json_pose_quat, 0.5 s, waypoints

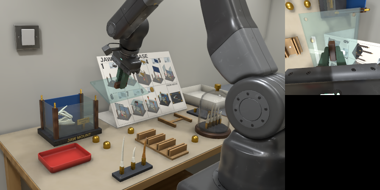R 626 -68 190, 36 -5 -93, 93 0 36, 16. Base. Camera -178 545 436, 72 -64 -27, -66 -75 4
{"arm": {"position": [0.626, -0.068, 0.190], "rotation": [0.148, 0.696, 0.693, 0.114], "gripper": 0.016}, "base": [0.000, 0.000, 0.000]}

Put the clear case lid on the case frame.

{"arm": {"position": [0.662, 0.083, 0.228], "rotation": [0.038, 0.706, 0.705, 0.048], "gripper": 0.000}}
